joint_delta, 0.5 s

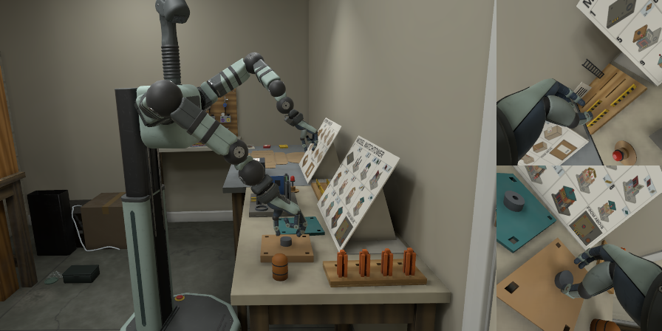R joints 114 61 28 97 14 8 -66, 521 -373 857, 0 1 -100, 99 14 0, 44, tips 13 11 105, 20 67 106, 5 67 105, -8 33 56. L joints 128 23 44 106 52 12 -1, 554 170 998, 0 0 -100, -98 -21 1, 8, tips 12 -25 105, 13 -53 105, 6 -37 62, -8 -34 55. Torso joints 765. Base. Camera 627 -1349 1267, -21 95 -22, 98 21 -4

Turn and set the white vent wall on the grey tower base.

R500500500500500500500501t500500500i500500500m500501500r500500500 L416480444177388350283499t500500500i500499500m500500500r500500500 B500500500
